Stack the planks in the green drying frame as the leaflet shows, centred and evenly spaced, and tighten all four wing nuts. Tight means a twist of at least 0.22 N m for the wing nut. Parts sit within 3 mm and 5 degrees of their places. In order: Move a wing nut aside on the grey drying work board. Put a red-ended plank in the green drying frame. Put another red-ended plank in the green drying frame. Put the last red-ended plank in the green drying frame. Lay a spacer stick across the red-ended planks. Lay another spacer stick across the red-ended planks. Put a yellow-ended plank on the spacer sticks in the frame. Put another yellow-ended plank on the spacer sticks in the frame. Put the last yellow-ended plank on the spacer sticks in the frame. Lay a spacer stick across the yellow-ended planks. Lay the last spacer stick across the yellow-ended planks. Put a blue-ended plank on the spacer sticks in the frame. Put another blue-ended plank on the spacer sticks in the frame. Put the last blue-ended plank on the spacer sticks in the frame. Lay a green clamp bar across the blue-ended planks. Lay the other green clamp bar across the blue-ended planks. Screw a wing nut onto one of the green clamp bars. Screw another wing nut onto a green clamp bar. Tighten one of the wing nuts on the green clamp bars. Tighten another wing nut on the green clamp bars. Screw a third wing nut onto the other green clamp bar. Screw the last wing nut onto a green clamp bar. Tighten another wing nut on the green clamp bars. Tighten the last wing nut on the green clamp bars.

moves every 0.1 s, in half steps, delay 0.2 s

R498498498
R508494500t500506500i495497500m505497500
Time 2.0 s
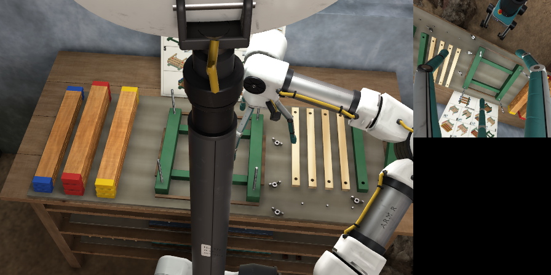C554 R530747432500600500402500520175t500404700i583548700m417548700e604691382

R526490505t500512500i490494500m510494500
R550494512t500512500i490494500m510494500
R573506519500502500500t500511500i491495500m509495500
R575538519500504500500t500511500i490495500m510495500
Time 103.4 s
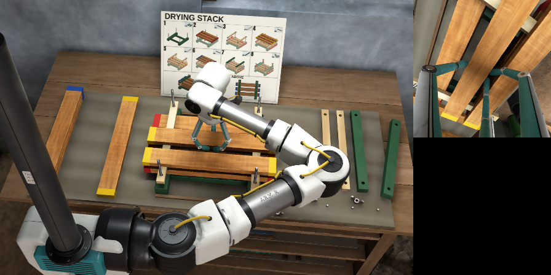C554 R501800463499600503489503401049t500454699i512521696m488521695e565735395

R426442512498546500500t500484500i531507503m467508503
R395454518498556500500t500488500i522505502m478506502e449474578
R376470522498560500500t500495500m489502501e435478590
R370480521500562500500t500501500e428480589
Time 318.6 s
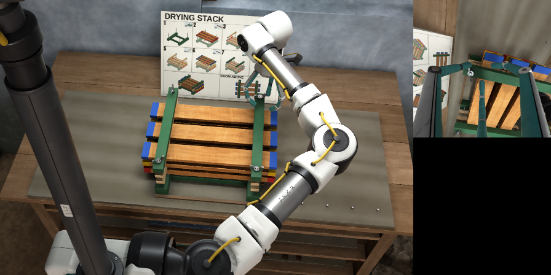C554 R543781489500600500462500407052t500464700i527515699m473516699e567720401

R490488533
Rt500501500
Rt500499500
R498496498
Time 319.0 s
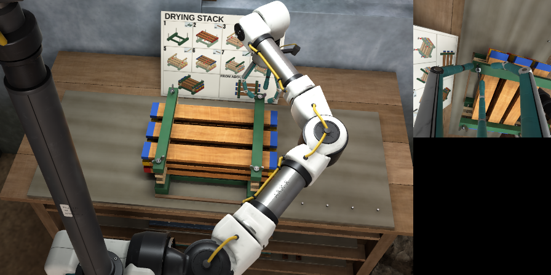C554 R541778494500600499463499407049t500470700i527515699m473516699e562719405

hold
hold
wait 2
R498494498500486500500t500505500i495497500m504498500
R498490498500472500500i491495500
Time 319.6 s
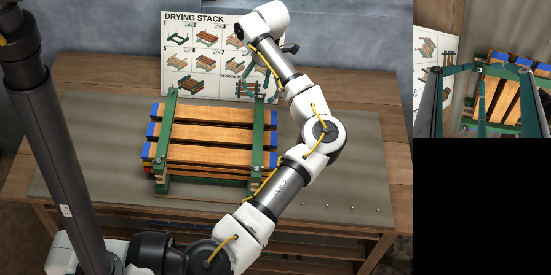C554 R541777495500600499462500407049t500469700i527515699m473516699e561719406

R500490500500458500500t500505500i496498500m504498500
R502492502500454500500t500505500i496498500m504498500e493496505
R502498502500460500500t500505500m504498500
R500498500500470498500t500501500i499500500m500499500
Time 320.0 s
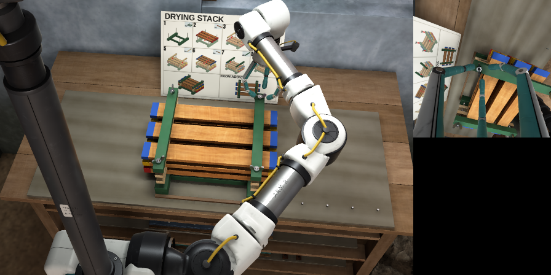C554 R541776495500600500476500403038t500474700i520512699m477514699e561719406

R498500498t500505499i494496499m506496499
Rt500501500i499500500m502499500
Rt500503499i497498499m504498499
Rt500498501i502501501m499501501
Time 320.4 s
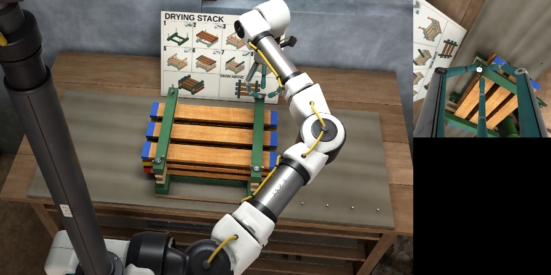C554 R542777495501600499496499400031t500478699i519511699m480511699e561718406

hold
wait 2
R496500497502506500500t500503500i498499500m503498500
R497504496502512500500t500505498i494497498m506497498
R497510496500516500500t500503500i498499500m502499500
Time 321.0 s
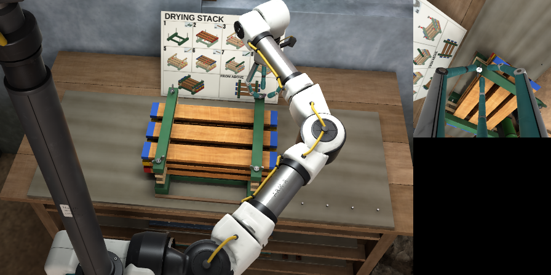C554 R542777495501600500496500400030t500478700i518510700m481511700e561718406

R497512496500516500500
R494514497500516500500
R496512497500518500500
R497508496500518500500
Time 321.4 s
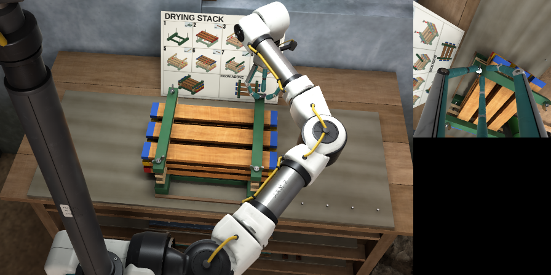C554 R541779495501600500487500401023t500482700i515509700m484509700e561719406

R497506496500520500500
R495502495500534500500
R495500495500552500500
R493498495500566500500e498496502
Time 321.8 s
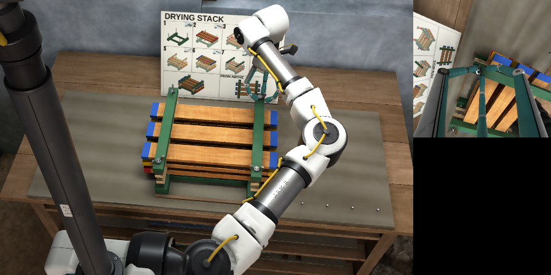C554 R541781495500600500475500403023t500482700i516509700m484509700e562720405

R493498495500574500500t500500499e498494502
R493496495500578500500t500501499m499498500e498496502
R492498497500580500500e495498505
R492496497500580500500t500503499m498497500
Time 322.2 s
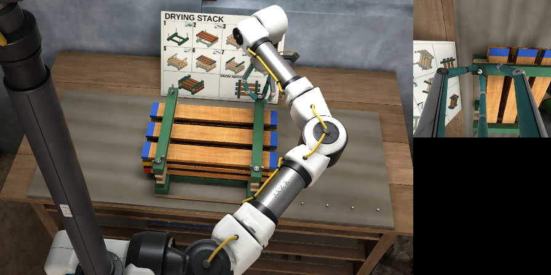C554 R540781494500600500439500421025t500480700i516509700m486511700e562720405

R492496499500580500500m497497500
R492496499500580500500
R492496499500580500500t500504499m496496500
R494496499500574500500e496498503
